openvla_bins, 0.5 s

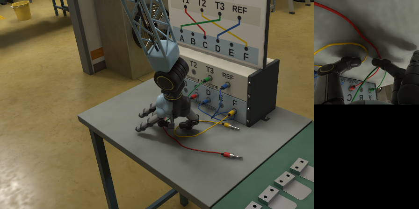R 64 77 1248, 8 61 79, -99 -7 15, 26, tips 0 -26 158, 30 125 157, 0 23 160, -30 125 157. Camera 735, -10 -85 -52

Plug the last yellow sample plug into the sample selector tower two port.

128 134 133 128 128 128 44 128 127 129 128 128 128 128 128 128 128 128 128
